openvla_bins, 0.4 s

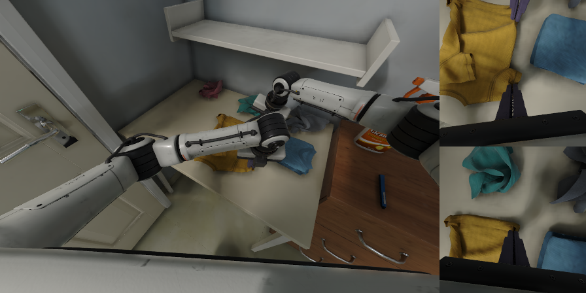R 177 -82 676, -9 41 91, 85 51 -15, 2. L 120 67 555, 3 39 92, 99 8 -6, 3. Base. Head 3 52. Camera 1308, 0 -62 -78

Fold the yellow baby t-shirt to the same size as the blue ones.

128 125 125 131 133 126 7 122 118 116 138 137 136 6 128 128 128 128 128
